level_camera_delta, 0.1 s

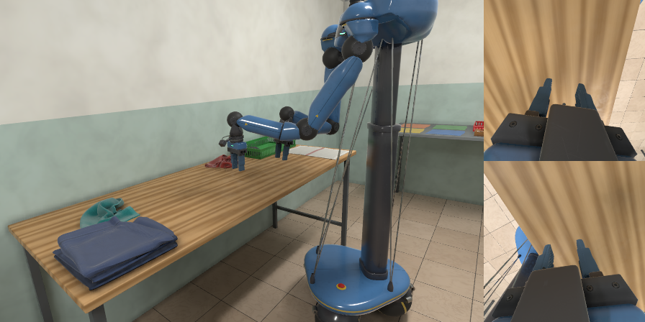R 186 380 1477, -15 99 -3, -57 -6 82, 44. L -37 380 1322, 1 100 0, 57 0 -82, 45. Base. Camera 505, -1 26 97, 100 5 0

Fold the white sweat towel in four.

R500500501500500500500 L500500501500500500500 B502488457
